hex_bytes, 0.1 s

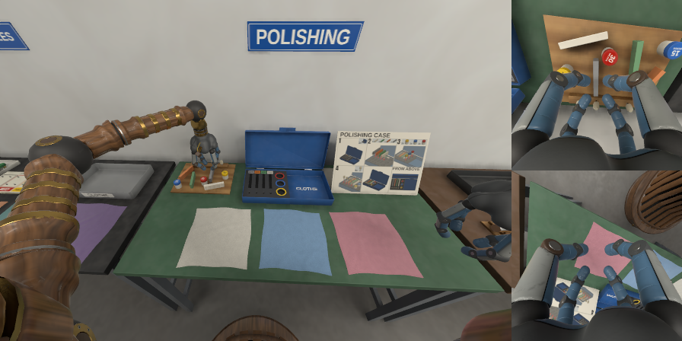R 541 425 218, 0 100 0, -93 0 38, 50, tips 0 -35 179, 34 0 179, 0 34 179, -34 0 179. L -244 560 680, 0 100 0, -67 0 -74, 39, tips 0 29 179, 30 0 179, 0 -30 179, -29 0 179. Base. Camera 1504, 0 66 75, 100 0 0

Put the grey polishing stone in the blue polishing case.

800800800800800800BEB800800800800800800800800800800800800800800800800800800CE08007F38017EC8007FE8008147FE8118007FE800800800
